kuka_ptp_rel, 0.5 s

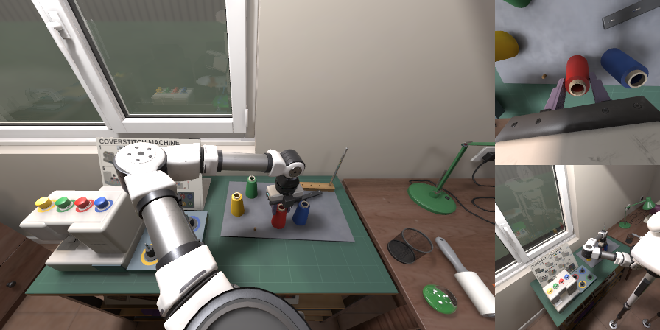R joints -43 101 99 122 85 77 90, 630 -122 100, -1 0 -100, 21 -98 0, 43. Torso joints 620. Base. Head 0 42. Camera 254 0 659, 74 0 -67, 0 -100 0

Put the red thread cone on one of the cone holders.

PTP_REL {A1 -4.90, A2 4.61, A3 -8.17, A4 0.78, A5 -8.03, A6 4.34, A7 1.28}
GRIP(36.9)
